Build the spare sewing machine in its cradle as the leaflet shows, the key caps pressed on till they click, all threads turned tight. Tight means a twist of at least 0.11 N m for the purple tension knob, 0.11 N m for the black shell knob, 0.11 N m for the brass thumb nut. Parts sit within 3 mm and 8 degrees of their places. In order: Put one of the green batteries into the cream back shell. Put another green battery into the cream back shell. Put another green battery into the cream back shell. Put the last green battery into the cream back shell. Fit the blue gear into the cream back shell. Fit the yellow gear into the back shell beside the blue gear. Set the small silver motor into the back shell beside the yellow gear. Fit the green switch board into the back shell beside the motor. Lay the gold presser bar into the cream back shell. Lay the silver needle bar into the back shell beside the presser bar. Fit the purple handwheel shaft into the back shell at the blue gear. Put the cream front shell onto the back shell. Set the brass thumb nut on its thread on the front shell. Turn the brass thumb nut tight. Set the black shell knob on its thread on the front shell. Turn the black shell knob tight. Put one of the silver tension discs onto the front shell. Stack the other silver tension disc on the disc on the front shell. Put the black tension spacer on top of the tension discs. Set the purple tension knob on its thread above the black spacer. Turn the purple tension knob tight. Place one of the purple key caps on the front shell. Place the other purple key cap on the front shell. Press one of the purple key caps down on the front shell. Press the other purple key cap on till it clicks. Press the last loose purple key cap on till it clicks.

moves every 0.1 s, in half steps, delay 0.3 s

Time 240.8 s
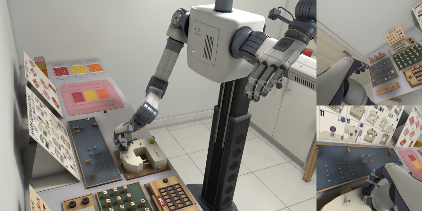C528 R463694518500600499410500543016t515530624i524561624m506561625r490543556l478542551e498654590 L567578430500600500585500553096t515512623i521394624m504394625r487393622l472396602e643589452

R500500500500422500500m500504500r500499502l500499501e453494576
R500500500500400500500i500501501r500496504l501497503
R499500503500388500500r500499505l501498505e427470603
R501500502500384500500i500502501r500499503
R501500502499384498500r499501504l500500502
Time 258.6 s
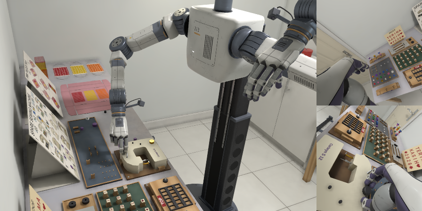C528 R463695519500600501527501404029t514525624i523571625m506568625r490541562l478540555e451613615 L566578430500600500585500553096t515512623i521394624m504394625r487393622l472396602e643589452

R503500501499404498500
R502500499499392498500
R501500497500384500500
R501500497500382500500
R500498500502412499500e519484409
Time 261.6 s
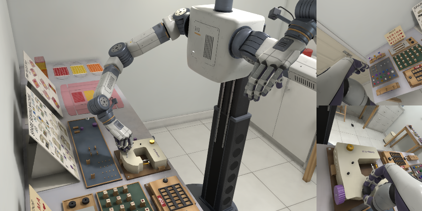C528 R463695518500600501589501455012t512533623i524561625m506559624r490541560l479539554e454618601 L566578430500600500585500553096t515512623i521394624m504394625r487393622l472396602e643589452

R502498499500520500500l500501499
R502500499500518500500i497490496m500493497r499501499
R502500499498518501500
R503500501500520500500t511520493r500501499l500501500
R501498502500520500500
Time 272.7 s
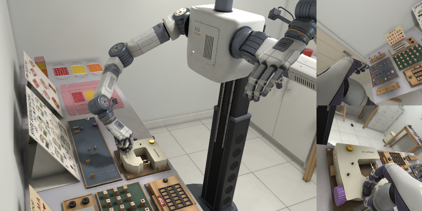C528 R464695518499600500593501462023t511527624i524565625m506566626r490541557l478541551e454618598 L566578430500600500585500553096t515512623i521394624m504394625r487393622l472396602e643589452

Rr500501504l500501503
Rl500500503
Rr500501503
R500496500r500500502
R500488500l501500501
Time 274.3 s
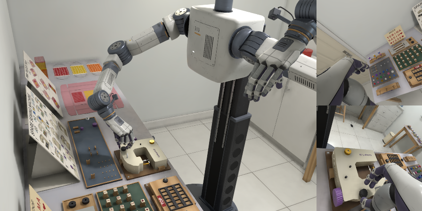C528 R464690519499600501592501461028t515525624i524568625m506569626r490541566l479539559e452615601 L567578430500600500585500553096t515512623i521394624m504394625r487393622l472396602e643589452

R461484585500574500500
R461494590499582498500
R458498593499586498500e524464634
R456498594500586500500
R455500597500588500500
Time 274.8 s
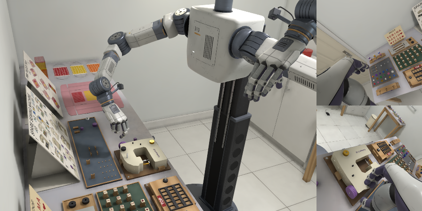C528 R456684535499600501564501423028t515525624i524568625m506569626r490541566l479539559e451609631 L566578430500600500585500553096t515512623i521394624m504394625r487393622l472396602e643589452

R456502599500588500500
R455500597500586500500
R456500594500586500500
R456500594500588500500
R455500595498588501500
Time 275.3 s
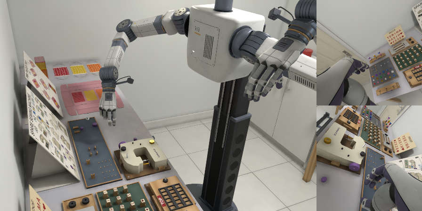C528 R445684559500600501494501400028t515525624i524568625m506568626r490541566l479539559e460600658 L567578430500600500585500553096t515512623i521394624m504394625r487393622l472396602e643588452

R455502595499588503500
R455506595501586502500
R455522593500576500500
R455542591500560500500
R456560590500548500500
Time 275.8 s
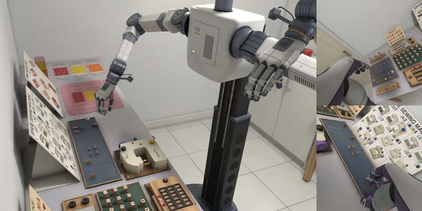C528 R434684583500600500428500431028t515525624i524568625m506568626r490541566l479539559e471596672 L567578430500600500585500553096t515512623i521394624m504394625r487393622l472396602e643588452

R461566581500536500500
R471556562500526500500
R482540543501518502500
R491520522
hold
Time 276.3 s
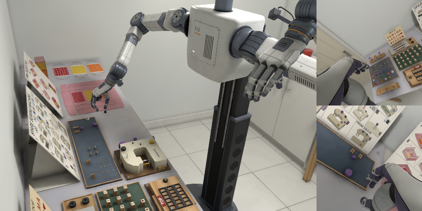C528 R423696605500600500405500469028t515525624i524568625m506568626r490541566l479539559e474598674 L566578430500600500585500553096t515512623i521394624m504394625r487393622l472396602e643588452

hold
hold
Ri500501500
Rt515505500i500511501m500505501r500499501
Rt539525492i502536498m501528504r500500517l500499506
Rt549544477i503558484m500559495r496526548l497506529
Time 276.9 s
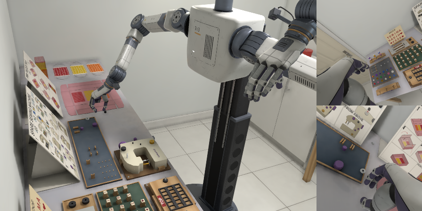C528 R422699609500600500403500475028t515525624i524568625m506568626r490541566l479539559e475599674 L567578430500600500585500553096t515512623i521394624m504394625r487393622l472396602e643588452

Rt535558461i502556475m498571479r492578546l487539544
Rt502558455m498548479r493597514l479576523
Rt489537470i499514489r497575483l484574496
Rt491515488i500508492m499509492r501524488l495540485
Rt496501502i501501499m499497502r501504497l499510492
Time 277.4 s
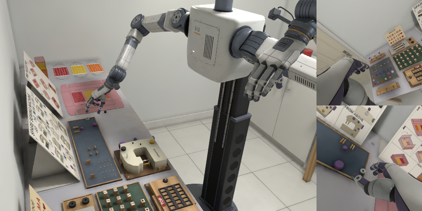C528 R422699609500600500403500475043t571576595i527632608m505637616r484590622l469559601e475599674 L567578430500600500585500553096t515512623i521394624m504394625r487393622l472396602e643588452

Rt496492511i502493507m500449520r501477514l501492506
Rt488485516i502478518m501401499r504425508l508455514
Rt479481515i501473518m501405456r506404469l517424490
Rt479484511i501480512m500446442r506430444l516434460
Rt486493502i500489506l515469454
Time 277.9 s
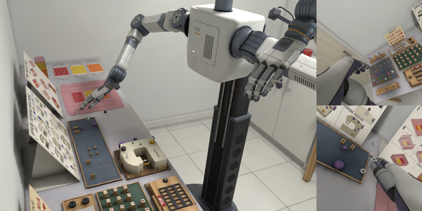C528 R422699609500600500403500475014t556597583i528636605m505616625r484623614l460612595e475599674 L567578430500600500585500553096t515512623i521394624m504394625r487393622l472396602e643588452

Rt494497500
Rt498498500m500500494r500500493l501500493
R499504498i500499500m500501495r500501495l500501496
R495518491t500498500r500502496e488512486
R494532483499500498500r500500498l500500498e487526480
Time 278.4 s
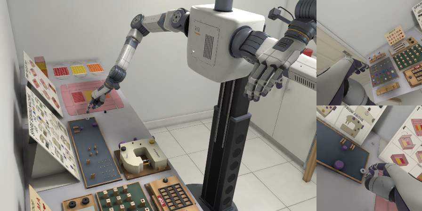C528 R422699609500600500403500475000t533580594i529611621m505539569r490536564l479537558e475599674 L567578430500600500585500553096t515512623i521394624m504394625r487393622l472396602e643588452

R494536483r500501499l500500499
R498530492
R499518498
hold
R501502502
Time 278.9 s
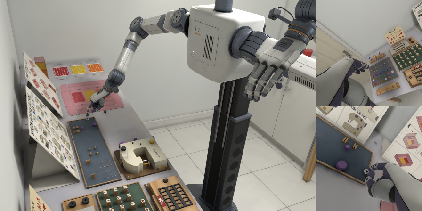C528 R421705606501600500403501475000t533578594i529610621m505540564r490537559l478537555e473604670 L566578430500600500585500553096t515512623i521394624m504394625r487393622l472396602e643589452

hold
hold
Ri500499501
Ri500498501
R499502498
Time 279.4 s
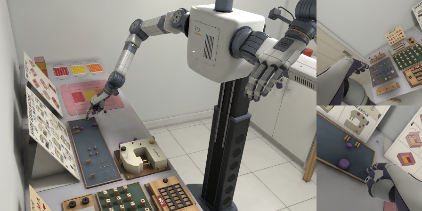C528 R421707606500600500403500475000t533578594i529611621m505540564r490538559l478537554e473605670 L567578430500600500585500553096t515512623i521394624m504394625r487393622l472396602e643589452

R498502496i499500500
R495502494i499499500
R494502492
R492502488
R490502485
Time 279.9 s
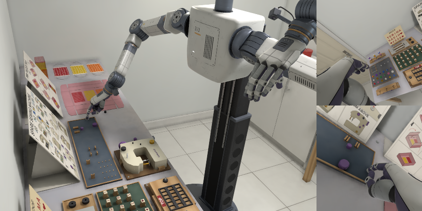C528 R421707606500600500403500475000t533578594i529610622m505540564r490538559l478537554e473605670 L567578430500600500585500553096t515512623i521394624m504394625r487393622l472396602e643589452

R489500483
R489500483
R490500485
R491502487
R495502489
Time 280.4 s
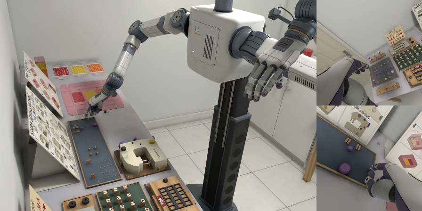C528 R419707602500600500403500475000t533578594i528609621m505540564r490538559l478537554e471607667 L566578430500600500585500553096t515512623i521394624m504394625r487393622l472396602e643589452

R495502494
R496502497
hold
hold
hold
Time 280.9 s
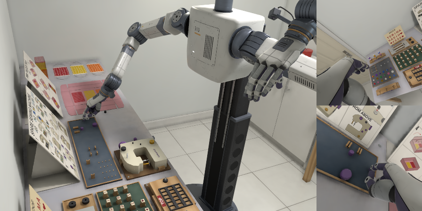C528 R417707600501600500403500475000t533578594i528609621m505540564r490538559l478537554e471609666 L566578430500600500585500553096t515512623i521394624m504394625r487393622l472396602e643589452

R503492505498500505500
R507484514497502513500
R515490528495502525500
R521504536491500536500
R521510532491498534500
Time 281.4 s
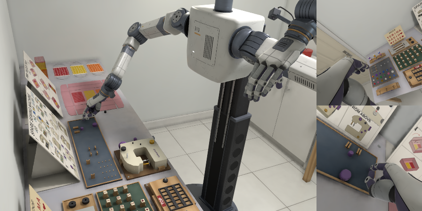C528 R417706601497600499403496475000t533578594i528609621m505540564r490538559l478537554e472608667 L566578430500600500585500553096t515512623i521394624m504394625r487393622l472396602e643589452

R515508524493498526500
R505504511497500515500
hold
hold
hold
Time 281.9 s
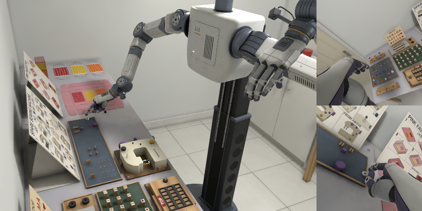C528 R420707607474596493407473476000t533578594i528609621m505540564r490538559l478537554e478610672 L567578430500600500585500553096t515512623i521394624m504394625r487393622l472396602e643589452

hold
R500510496
R502518490
R503522492
R501520497
R500512500
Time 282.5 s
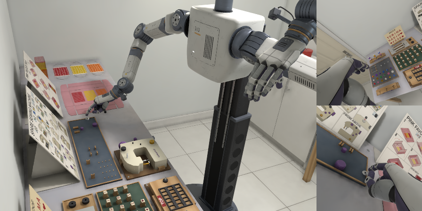C528 R420708606473596493407472476000t533578594i528609621m505540564r490538559l478537554e479612671 L567578430500600500585500553096t515512623i521394624m504394625r487393622l472396602e643589452

hold
R500502500
hold
hold
R499502498i501500500
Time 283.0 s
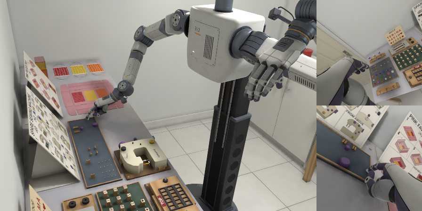C528 R420711606473596493407472476000t533578594i528610621m505540564r490538559l478537554e479614670 L567578430500600500585500553096t515512623i521394624m504394625r487393622l472396602e643589452

R498502496
R496502493
R493502490
R491502487
R491500482i499499501
R491498482
R491500482i499500500
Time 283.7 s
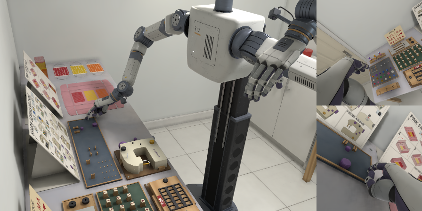C528 R419711604473596493407472476000t533578594i530610621m505540564r490538559l478537554e479615669 L567578430500600500585500553096t515512623i521394624m504394625r487393622l472396602e643589452

R492500484
R494502488
R496502493
hold
hold
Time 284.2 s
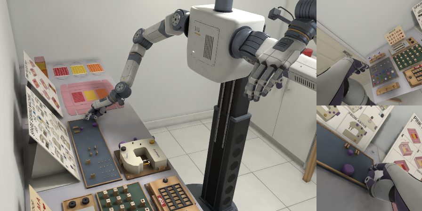C528 R417711600473596493407472476000t533578594i528610621m505540564r490538559l478537554e478618667 L567578430500600500585500553096t515512623i521394624m504394625r487393622l472396602e643589452

hold
R497482499
R489466497
R460464487500506496500
R429476476501512493500
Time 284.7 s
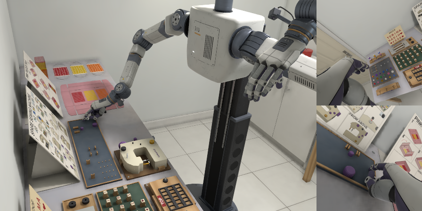C528 R417711599473596493407472476000t533578594i528610621m505540564r490538559l478537554e478617667 L566578430500600500585500553096t515512623i521394624m504394625r487393622l472396602e643589452

R407484464502514490500
R398488463502514490500
R402490463502514490500e455514433
R413492466503514492500e460510435
R434492476502510495500e468506447
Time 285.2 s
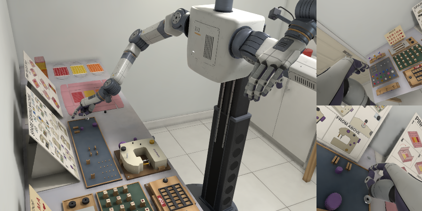C528 R400705593478598496404478484000t533578594i528610621m505540564r490538559l478537554e471618659 L566578430500600500585500553096t515512623i521394624m504394625r487393622l472396602e643589452

R456496484500508496500
R478498493
hold
R498498501
hold
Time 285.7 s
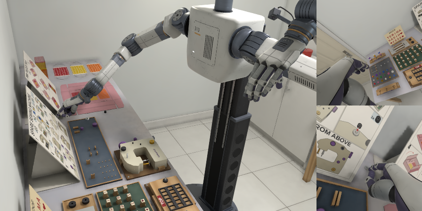C528 R385703588484599498402484492000t533578594i528610621m505540564r490538559l478537554e464620648 L566578430500600500585500553096t515512623i521394624m504394625r487393622l472396602e643589452

R500500500
Ri494497502m500500505
Rm501500505
Ri494496502m501500505
Ri497496502m500501505
Rm499501505
Ri500501500m499501506
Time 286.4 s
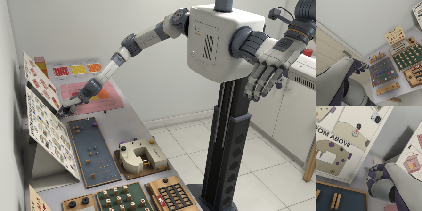C528 R385703588483599498402483492000t533578594i523608623m506540569r490538559l478537554e464620648 L566578430500600500585500553096t515512623i521394624m504394625r487393622l472396602e643589452

Ri500503499m500501506
Rm500502506
Rm500502506
Rm500502506
Rm500503506
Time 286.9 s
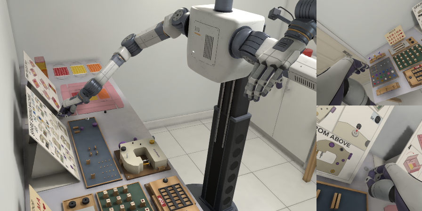C528 R385703588483599498402483492000t533578594i521607624m505541577r490538559l478537554e464620648 L567578430500600500585500553096t515512623i521394624m504394625r487393622l472396602e643589452

Rm500503506
Rm500503506
Ri506497500m500497490
Ri507502498m500495477
Ri506503498
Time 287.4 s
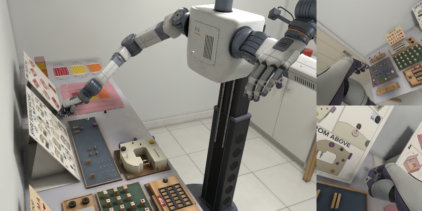C528 R385703588483599498402483492000t533578594i521608623m505545587r490538559l478537554e464620648 L567578430500600500585500553096t515512623i521394624m504394625r487393622l472396602e643589452

hold
Rm500499496
Rm500500498
hold
hold
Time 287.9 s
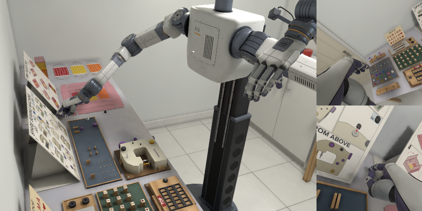C528 R385703588483599498402483492000t533578594i528610622m505540565r490538559l478537554e464620648 L567578430500600500585500553096t515512623i521394624m504394625r487393622l472396602e643589452

hold
R482510496511504503500
R467520492522508507500
R455526487530510510500
R456526489530510510500
R469524491520508508500
R486522498
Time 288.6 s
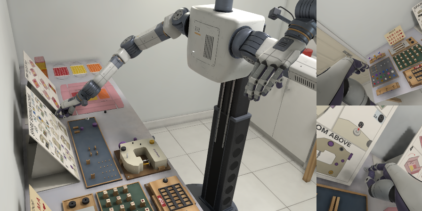C528 R381706587481598508402481494000t533578594i528610622m505540564r490538559l478537554e462624638 L567578430500600500585500553096t515512623i521394624m504394625r487393622l472396602e643589452

R496520502
R501518502
R502512499
Ri501500500
R500504500i501500500
